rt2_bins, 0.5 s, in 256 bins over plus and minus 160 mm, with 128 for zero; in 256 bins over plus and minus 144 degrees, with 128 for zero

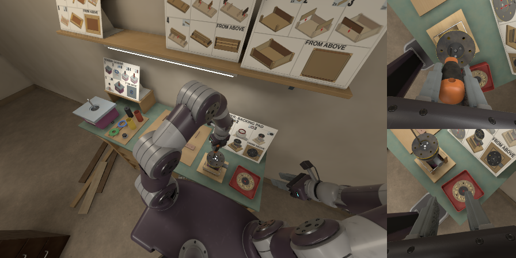R 323 -244 381, 33 47 -82, 82 -58 -1, 44. L 400 63 322, 1 1 -100, 74 -67 0, 33. Base. Camera 9 30 975, 55 25 -80, 42 -91 0

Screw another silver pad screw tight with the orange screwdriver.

0 128 128 128 128 128 128 136 127 127 128 128 128 106 254 128 128 128
